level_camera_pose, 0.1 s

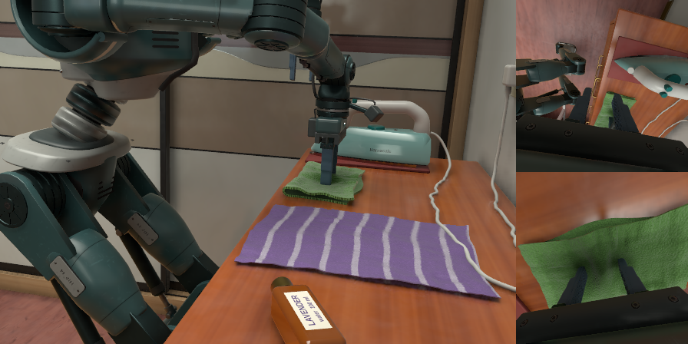R 152 254 1030, 1 100 0, -28 0 -96, 52. L 109 74 1280, -3 99 -17, 97 -1 -23, 35. Base. Camera 993, 1 24 97, 100 -4 0
R538564507501600500472500404052 L527518570497599483597499477035 B500500500

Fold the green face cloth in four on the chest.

R539564507501600500472500404042
